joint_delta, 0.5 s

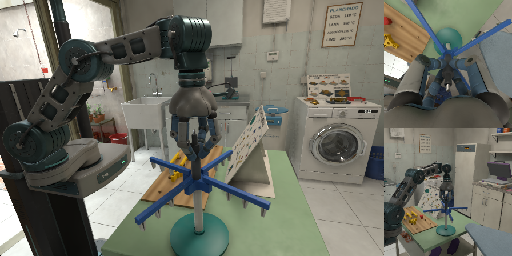R joints 70 -85 36 54 55 90 60, 555 -104 272, 0 0 -100, -18 -98 0, 17, tips 0 -18 155, 18 0 157, 0 18 157, -18 0 157. Torso joints 594. Base. Camera 676 -520 471, -28 91 -30, 96 28 -5

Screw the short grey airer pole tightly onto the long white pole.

R424565488516659497963485t500518490i469500479m500469479r531500479 T499 B500500500
